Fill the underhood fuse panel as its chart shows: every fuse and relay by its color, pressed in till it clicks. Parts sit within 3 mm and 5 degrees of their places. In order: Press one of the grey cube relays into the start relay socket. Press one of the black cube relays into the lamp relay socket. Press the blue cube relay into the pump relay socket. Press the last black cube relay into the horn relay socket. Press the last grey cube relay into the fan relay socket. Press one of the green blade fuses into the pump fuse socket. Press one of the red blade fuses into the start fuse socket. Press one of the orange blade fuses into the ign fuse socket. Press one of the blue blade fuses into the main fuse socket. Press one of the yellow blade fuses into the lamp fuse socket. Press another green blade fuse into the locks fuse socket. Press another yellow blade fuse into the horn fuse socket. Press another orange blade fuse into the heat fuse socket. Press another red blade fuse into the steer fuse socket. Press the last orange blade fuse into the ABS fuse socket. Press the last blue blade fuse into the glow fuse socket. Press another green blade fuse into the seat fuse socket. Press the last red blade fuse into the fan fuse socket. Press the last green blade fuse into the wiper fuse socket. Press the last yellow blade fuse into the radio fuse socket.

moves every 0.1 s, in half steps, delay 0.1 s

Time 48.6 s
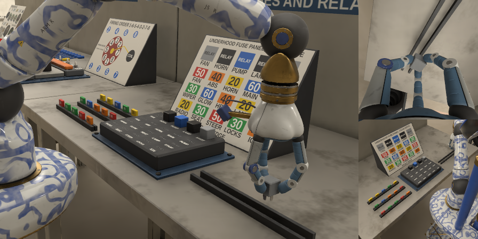C517 R544568411501600500580499560026t500480646i519510646m480511646e469486433

R462444583
R457466594
R455484600
R453496603
R453500603
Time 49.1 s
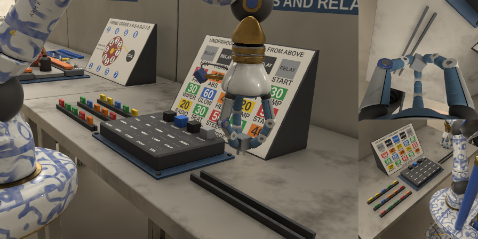C517 R534561434501600499580499560026t500480646i519510646m480511646e456475443

R453500603
R454498601502502501500
R454498601
R454500601502500501500i483493492m517493492
R454500601
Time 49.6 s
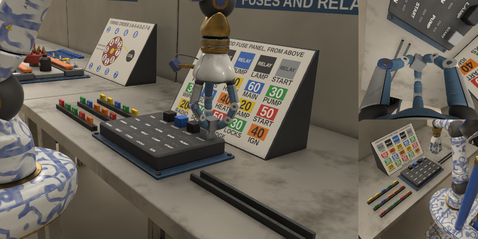C517 R521561461501600500581499559026t500480646i519510646m480511646e445470450

R454500601
R454500601502500501500
R454498601
R454500601
R453500603
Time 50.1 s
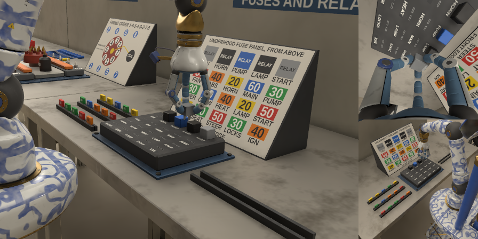C517 R508561489501600500580500559026t500480646i519510646m480511646e439468456

R454500601
R454500601
R454500601
R458506595503500499500
R462514585
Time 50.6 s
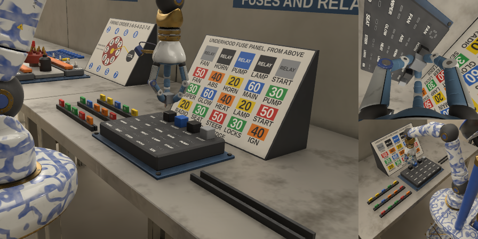C517 R495563518501600500581499559026t500480646i519510646m480511646e439470464

R472524560
R483532537
R494526516i482494492m517494492
R497516505
R500508500
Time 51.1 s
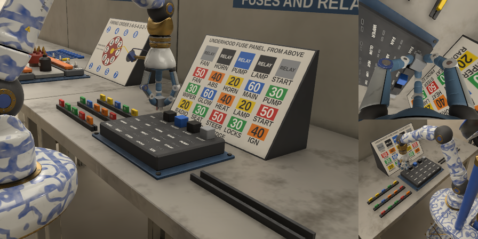C517 R491568525500600501581499559026t500481646i519511646m480511646e441472470

hold
hold
hold
hold
R498506499498498499500
R498514499
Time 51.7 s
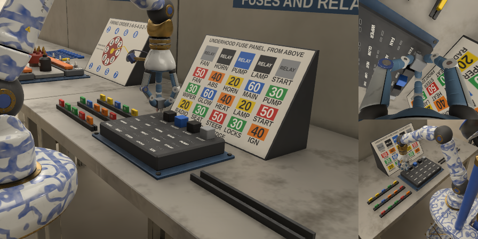C517 R491569525501600501580499560026t500481646i518511646m480511646e441472470

R498516499498498499500
R501514498
R500512500
R500512500
hold
